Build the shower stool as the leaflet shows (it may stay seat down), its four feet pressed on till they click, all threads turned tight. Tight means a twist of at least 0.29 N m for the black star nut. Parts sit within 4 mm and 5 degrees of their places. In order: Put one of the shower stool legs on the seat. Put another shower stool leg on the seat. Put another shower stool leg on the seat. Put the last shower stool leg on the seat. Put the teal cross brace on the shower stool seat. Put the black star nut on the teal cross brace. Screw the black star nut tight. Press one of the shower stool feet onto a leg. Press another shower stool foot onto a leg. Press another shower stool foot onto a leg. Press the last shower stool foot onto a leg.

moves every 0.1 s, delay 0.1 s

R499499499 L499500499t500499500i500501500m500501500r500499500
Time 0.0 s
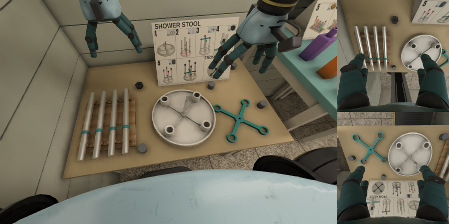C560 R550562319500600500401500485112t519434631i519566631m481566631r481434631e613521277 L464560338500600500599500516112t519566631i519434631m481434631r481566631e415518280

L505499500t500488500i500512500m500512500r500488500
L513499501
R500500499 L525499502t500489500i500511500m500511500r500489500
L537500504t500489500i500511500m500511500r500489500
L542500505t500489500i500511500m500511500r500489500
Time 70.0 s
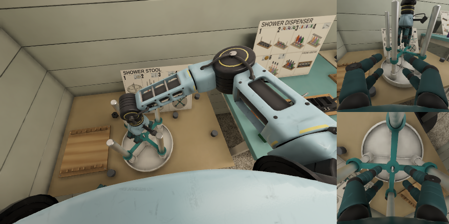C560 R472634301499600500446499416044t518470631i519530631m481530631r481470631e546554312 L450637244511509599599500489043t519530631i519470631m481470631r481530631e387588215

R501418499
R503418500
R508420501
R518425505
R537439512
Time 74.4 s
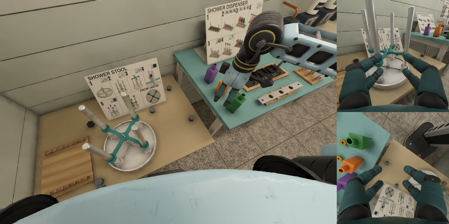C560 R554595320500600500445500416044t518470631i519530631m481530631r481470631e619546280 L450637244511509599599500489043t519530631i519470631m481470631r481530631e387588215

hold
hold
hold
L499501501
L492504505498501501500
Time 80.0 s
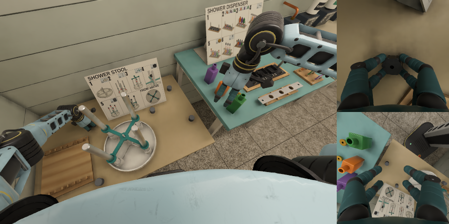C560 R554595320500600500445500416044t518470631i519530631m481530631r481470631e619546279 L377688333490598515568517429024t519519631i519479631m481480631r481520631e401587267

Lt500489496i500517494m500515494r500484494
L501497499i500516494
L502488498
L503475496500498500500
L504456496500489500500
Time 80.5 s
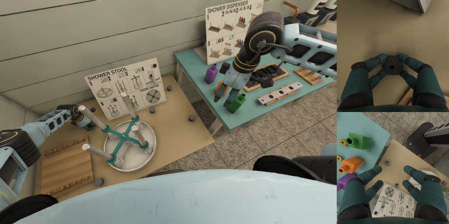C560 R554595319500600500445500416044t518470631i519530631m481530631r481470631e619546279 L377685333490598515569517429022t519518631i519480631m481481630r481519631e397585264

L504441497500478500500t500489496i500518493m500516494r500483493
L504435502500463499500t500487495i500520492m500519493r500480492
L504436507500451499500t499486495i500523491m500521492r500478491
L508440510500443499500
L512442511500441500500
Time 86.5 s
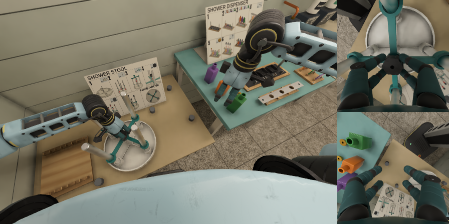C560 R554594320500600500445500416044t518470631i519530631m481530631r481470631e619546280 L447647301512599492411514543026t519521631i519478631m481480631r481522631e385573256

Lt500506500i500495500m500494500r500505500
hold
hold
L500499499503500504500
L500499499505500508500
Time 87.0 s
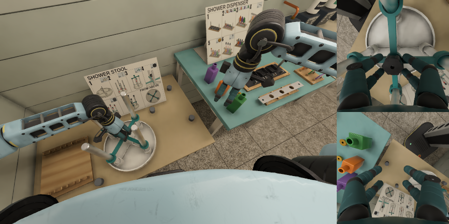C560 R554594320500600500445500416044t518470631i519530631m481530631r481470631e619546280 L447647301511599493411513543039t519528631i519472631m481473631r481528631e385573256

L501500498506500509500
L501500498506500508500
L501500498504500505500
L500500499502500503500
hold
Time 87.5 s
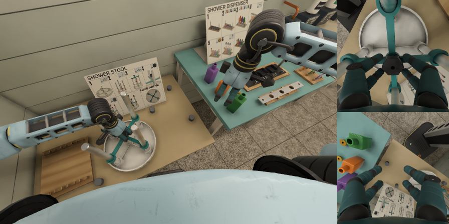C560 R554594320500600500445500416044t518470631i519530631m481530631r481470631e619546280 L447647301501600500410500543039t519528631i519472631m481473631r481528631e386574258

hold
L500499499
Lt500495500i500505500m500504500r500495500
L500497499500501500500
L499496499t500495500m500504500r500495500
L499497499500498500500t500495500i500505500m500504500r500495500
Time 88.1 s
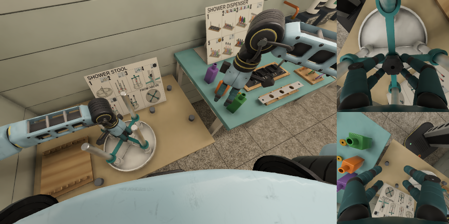C560 R554594320500600500445500416044t518470631i519530631m481530631r481470631e619546280 L447646301500600500410500544031t519523631i519476631m481476631r481524631e386573258

L500498499500494500500t500495500i500505500m500504500r500495500
Lt500495500m500504500r500495500
L500500499500498500500t500495500i500499500m500504500r500495500
L500500499500502500500t500498499i500504499m500503499r500496499
L500500499500507500500t500492497i500513496m500512496r500488496
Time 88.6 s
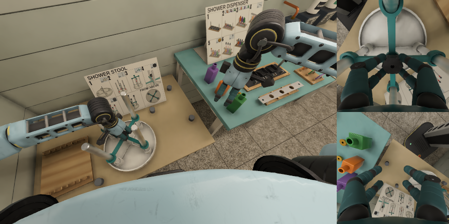C560 R554594320500600500445500416044t518470631i519530631m481530631r481470631e619546280 L447646301500600500408500540024t519519631i519478631m481479631r481519631e386573258

L500500499500525500500t500487495i500523492m500520492r500480492
L500499499500546500500t499486494i500524490m500522491r500478490
L500499499500561500500i500524490r500477490
L500499499500567500500e500490505
L500499499500569500500t500488495
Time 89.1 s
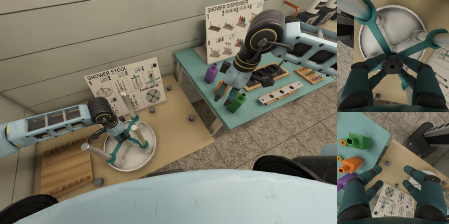C560 R554594320500600500445500416044t518470631i519530631m481530631r481470631e619546279 L447646301500600500443500582021t519516630i519480631m481482630r481519631e386572258

L500499499500569500500
L500499499500569500500
L499499499501569500500
L499499499501569500500
L499499499500569500500e500491505
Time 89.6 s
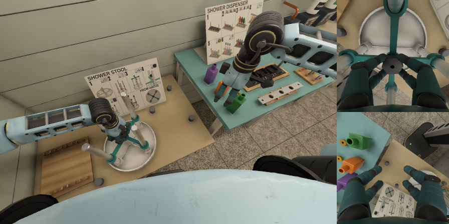C560 R554595320500600500445500416044t518470631i519530631m481530631r481470631e619546279 L447647301500600500552500585020t519516630i519480631m481482630r481519631e386569260

L499499499500569500500
L499499499500569500500
L499499499500569500500
L499499499500569500500
L499499499500569500500e500492504
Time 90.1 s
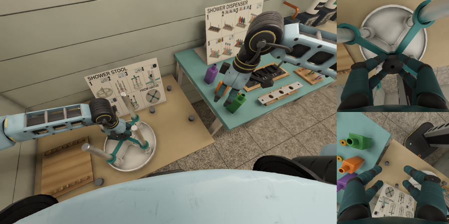C560 R554595320500600500445500416044t518470631i519530631m481530631r481470631e619546279 L447647301500600500600500508021t519517630i519480631m481482630r481519631e386567262

L499499500500569499500
L499499500500569499500
L499499500500568500500e501491505
L499499500501568500500
L499499500501569500500
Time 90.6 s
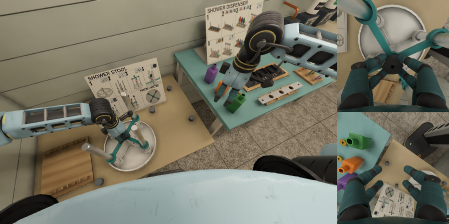C560 R554595320500600500445500416044t518470631i519530631m481530631r481470631e619546280 L447647301500600500548500412021t519517630i519480631m481482630r481519631e387563264

L499499500500569500500
L499499500500568500500
L499499500500564500500e503491506
L500499500500556500500
L500499500500537500500
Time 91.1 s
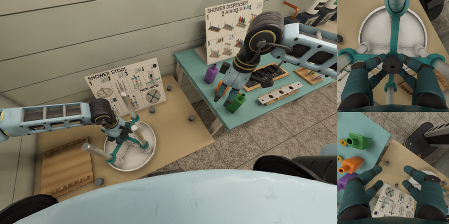C560 R554595320500600500445500416044t518470631i519530631m481530631r481470631e619546280 L447647301500600500453500412021t519517630i519480631m481482630r481519631e387559266

L500499500500519500500
hold
hold
hold
L500499500500499500500t499491497i500518493m500514495r500482493
L500499500500498500500t500497499i500506498m500505498r500494498
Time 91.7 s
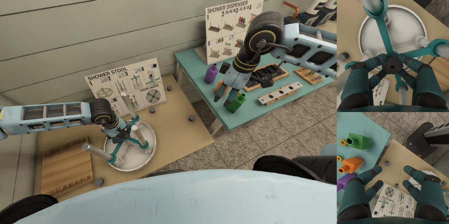C560 R554595320500600500445500416044t518470631i519530631m481530631r481470631e619546280 L447647301500600500439500421021t519517630i519480631m481482630r481519631e387559266

L500499500500497500500t500501500i500499500m500499500r500501500
L500499500500496500500t500503500i500497500m500497500r500503500
Lt500504500i500495500m500495500r500504500
L500499499500493500500t500508500i500492500m500492500r500507500
L500500499500476500500t499509500i500495500m500494501
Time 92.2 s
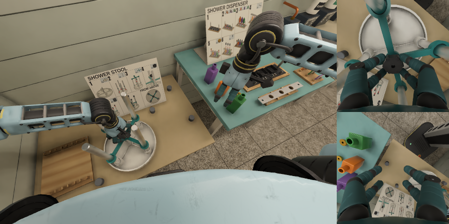C560 R554595320500600500445500416044t518470631i519530631m481530631r481470631e619546280 L447647301500600500443500418032t519523631i519475631m481477630r481524631e387559266

L500500498500455500500t499505501i500498500r500504500
L499500499500441500500r500501500
L499500499500435500500t500499500m500499500
L500500499500434500500
L500500499501434500500e499505497
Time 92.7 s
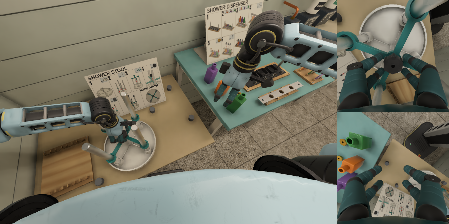C560 R554595320500600500445500416044t518470631i519530631m481530631r481470631e619546280 L447647301500600500512500401039t518528631i519472631m481473631r481528631e387561265

L500499499501434500500
L500499499500434500500
L500500499500433500500
L500500499500433500500
L500500499500434500500
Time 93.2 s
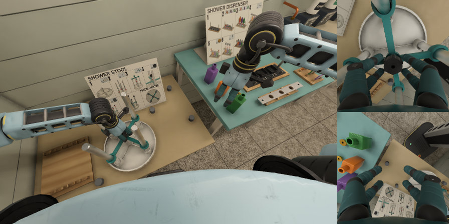C560 R554595320500600500445500416044t518470631i519530631m481530631r481470631e619546280 L447647301500600500594500467039t518527631i519472631m481472631r481528631e386565263

L500499499500434500500e499505497
L500499499500434500500
L500500499500434500500
L500500499500434500500
L500500499500434501500
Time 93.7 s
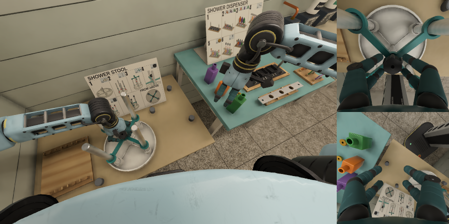C560 R554595320500600500445500416044t518470631i519530631m481530631r481470631e619546280 L447647301501600500579500562039t518527631i519472631m481472631r481528631e386568261

L500499499500433501500e501505499
L500500499500433500500
L500500498500434500500
L500500499500434500500
L500499499500434500500
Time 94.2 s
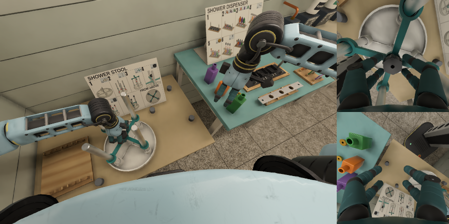C560 R554595320500600500445500416044t518470631i519530631m481530631r481470631e619546280 L447647301500600500489500599039t518527631i519472631m481472631r481528631e386571259

L500500500500434500500
L499500499500434500500e501506497
L500500499500434500500
L500499499500433500500
L500500499500437500500
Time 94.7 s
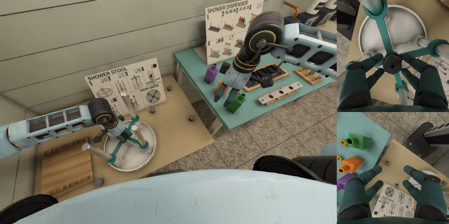C560 R554595320500600500445500416044t518470631i519530631m481530631r481470631e619546280 L447647301500600500410500544039t518527631i519472631m481472631r481528631e386574257

L499500499500456500500
L500500499500478500500
hold
hold
hold
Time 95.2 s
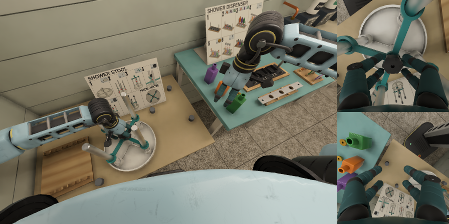C560 R554595320500600500445500416044t518470631i519530631m481530631r481470631e619546280 L447647301500600500400500506039t518527631i519472631m481472631r481528631e387576257

L500500499500501500500t500496500i500505500m500505500r500494500
hold
L500499499500498500500t500496500i500505500m500505500r500494500
L500499499500495500500t500496500i500505500m500505500r500494500
Lt500496500i500505500m500505500r500494500
Lt500496500i500505500m500505500r500494500
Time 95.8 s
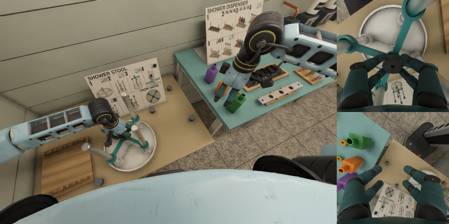C560 R554595320500600500445500416044t518470631i519530631m481530631r481470631e619546280 L447647301500600500400500503026t518521631i519479631m481479631r481520632e387576257

L500500499500501500500t500501500i500501500m500501500r500498499
L500500499500506500500t500495498i500509497m500509497r500490496
L500500499500525500500t500489496i500518493m500518493r500482492
L500500499500547500500t500485495i500523490m500523490r500476489e498492504
L500499498500562500500i500523490
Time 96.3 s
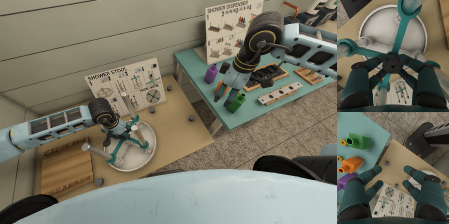C560 R554595320500600500445500416044t518470631i519530631m481530631r481470631e619546279 L447647301500600500404500528022t519519630i519481631m481481631r481518631e387575257

L499499498500568500500m500521491r500477490
L499499498500569500500
L499499498501569500500
L499499499501569500500e499490505
L499499499500569500500
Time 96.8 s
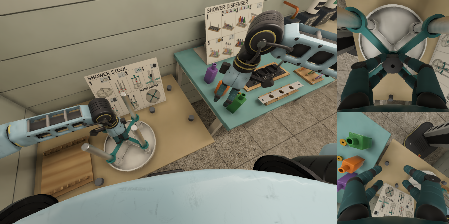C560 R554595320500600500445500416044t518470631i519530631m481530631r481470631e619546279 L447647301500600500475500597022t519519630i519481631m481482630r481518631e386572259

L499499499500569500500
L499499499500568500500
L499499499500568500500
L499499500500569500500
L499499500500569500500e500491505
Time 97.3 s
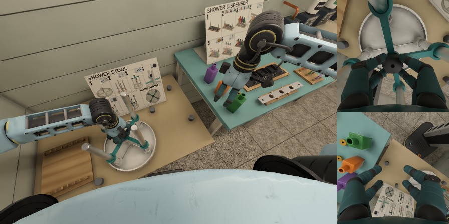C560 R554595320500600500445500416044t518470631i519530631m481530631r481470631e619546280 L447647301500600500571501570022t519519630i519481631m481482630r481518631e386569261

L499499500501569499500
L499499500500569499500
L499499500500569500500
L500499500500569500500
L500499500500569500500e501492505
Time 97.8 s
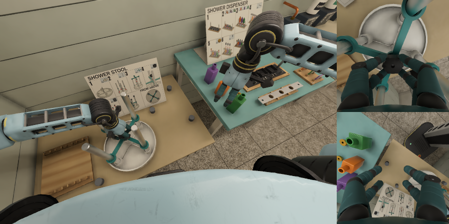C560 R554595320500600500445500416044t518470631i519530631m481530631r481470631e619546280 L447647301500600500596500473022t519519630i519481631m481482630r481518631e386565263

L500499500500569499500
L500499500500569499500
L500499500500569500500e502491506
L501499500500569500500
L501499500500569500500
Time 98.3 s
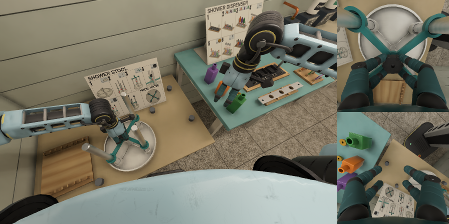C560 R554595320500600500445500416044t518470631i519530631m481530631r481470631e619546280 L447647301500600500525500403022t519519630i519481631m481482630r481518631e387562264

L501499500500568500500
L501499499500563500500
L501499499500556500500e502492505
L501499499500537500500
L501499499500519500500
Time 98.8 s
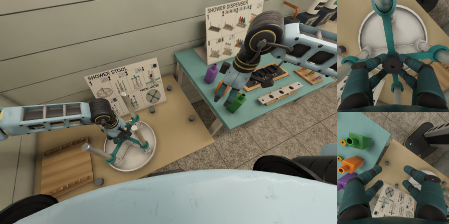C560 R554595320500600500445500416044t518470631i519530631m481530631r481470631e619546279 L447647301500600500440500420022t519519630i519481631m481482630r481518631e387559266

hold
hold
hold
L501499499500499500500t500491497i500518493m500516494r500482493
L501499499500498500500t500497499i500506498m500505498r500494498
L501499499500497500500t500501500i500499500m500499500r500501500
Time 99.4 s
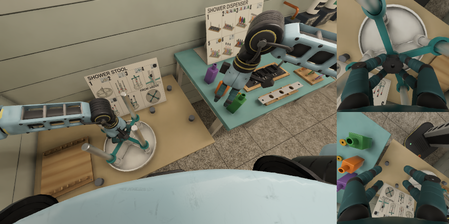C560 R554595320500600500445500416044t518470631i519530631m481530631r481470631e619546279 L447647301500600500436500423022t519519630i519480631m481482631r481519631e388558266

L501499499500496500500t500503500i500497500m500497500r500503500
Lt500504500i500495500m500495500r500505500
L500499499500493500500t500507500i500493500m500492500r500508500
L500500499500476500500
L499500499500455500500t500503501i500497500m500496500r500504500
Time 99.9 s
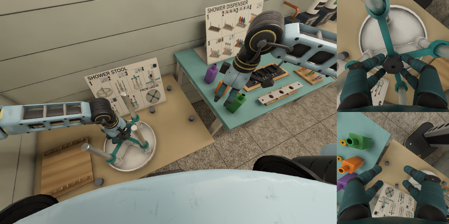C560 R554595320500600500445500416044t518470631i519530631m481530631r481470631e619546280 L447647301500600500446500416037t519527630i519474631m481474631r481527631e387559266

L499500499500440500500r500501500
L499500499500435500500
L500500499501434500500
L500500499501434500500e499505497
L500499498500434500500
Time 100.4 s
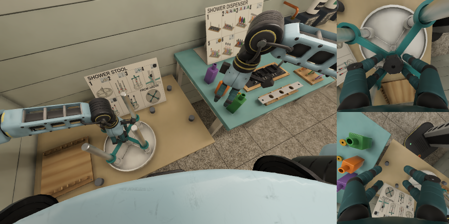C560 R554595320500600500445500416044t518470631i519530631m481530631r481470631e619546280 L447647301500600500538500407038t519527631i519473631m481472631r481528631e387562264

L500499499500434500500
L500500499500434500500
L500500499500433500500
L500500499500433500500
L500499499500434500500e500506497
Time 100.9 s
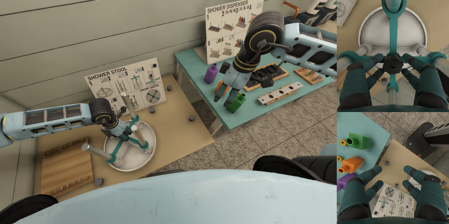C560 R554595320500600500445500416044t518470631i519530631m481530631r481470631e619546280 L447647301500600500599500483038t519527631i519473631m481472631r481528631e386566262

L499500499500434500500
L500500499500434500500
L500500499500434500500
L500500499500434501500
L500499499500434501500e500505498
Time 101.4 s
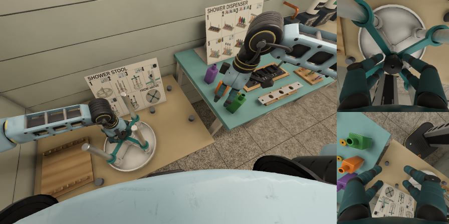C560 R554595320500600500445500416044t518470631i519530631m481530631r481470631e619546280 L447647301500600500567500574038t519527631i519473631m481472631r481528631e386569260

L500499499500434500500
L500500499500434500500
L500500499500433500500
L500500499500433500500
L500499499500434500500e501506498
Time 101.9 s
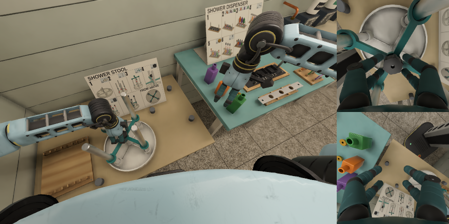C560 R554595320500600500445500416044t518470631i519530631m481530631r481470631e619546280 L447647301500600500483500598038t519527631i519473631m481472631r481528631e386571259

L500499499500434500500
L500500499500434500500
L500500499500434500500
L500500499500437500500
L499500499500456500500
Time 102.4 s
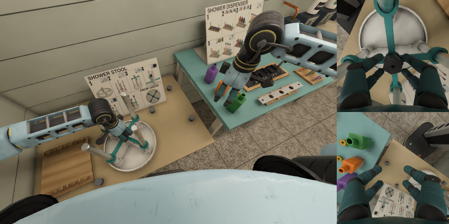C560 R554595320500600500445500416044t518470631i519530631m481530631r481470631e619546280 L447647301500600500404500529038t519527631i519473631m481472631r481528631e386575257

L500500499500477500500
hold
hold
hold
L500499499500503500500t500494500i500505500m500504500r500495500
L499499499500504500500
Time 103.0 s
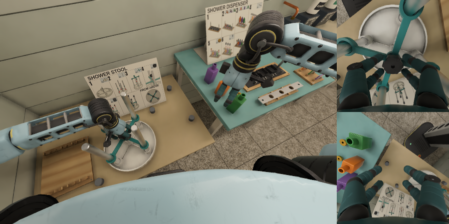C560 R554595320500600500445500416044t518470631i519530631m481530631r481470631e619546280 L447647301500600500400500509038t519527631i519473631m481472631r481528631e387576257

L499500499500504500500t500494500i500505500m500504500r500495500
Lt500494500i500505500m500504500r500495500
L500500499500502500500t500494500i500505500m500504500r500495500
L500499499500502500500t500499500i500505500m500504500r500495500
L500499499500503500500i500500499m500504500r500495500
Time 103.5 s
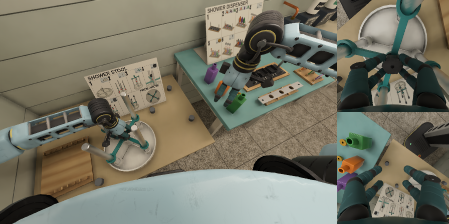C560 R554595320500600500445500416044t518470631i519530631m481530631r481470631e619546280 L447647301500600500401500514024t519519632i519479631m481478631r481521631e387576257

L500500499500506500500t500495499i500505499r500496499e500496503
L500500499500525500500t500489496i500513495m500511496r500488495
L500500499500546500500t500486495i500519493m500515494r500483493
L500500499500562500500t500488496
L501499499500567500500t500488495i500521492m500516494r500481492
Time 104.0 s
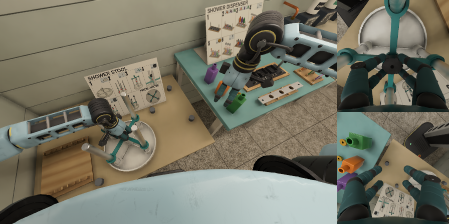C560 R554595320500600500445500416044t518470631i519530631m481530631r481470631e619546280 L447647301500600500412500548021t519517631i519479631m481481630r481519631e386574258

L501499499500569500500t499487495i500523491m500518493r500479491
L500499499500569500500t499485494i500525490m500520492r500477490e500491506
L500499499500569500500
L500499499500569500500
L500499499500569499500t500486494
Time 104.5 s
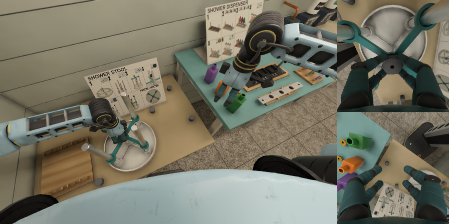C560 R554595320500600500445500416044t518470631i519530631m481530631r481470631e619546279 L447647301500600500497500600020t519516631i519480631m481481630r481519631e386570260

L500499498500569499500
L499499498501569500500e500490505
L499499498501569500500
L499499499500569500500
L499499499500569500500
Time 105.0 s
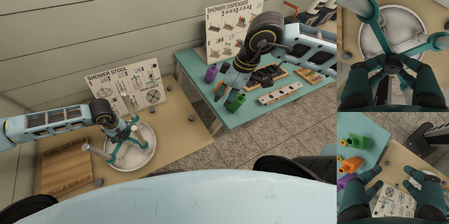C560 R554595320500600500445500416044t518470631i519530631m481530631r481470631e619546279 L447647301500600500585500552020t519516631i519480631m481481630r481519631e386567261

L499499499500568500500
L499499499500568500500
L499499499500569500500e501491505
L499499500500569500500
L499499500500569500500
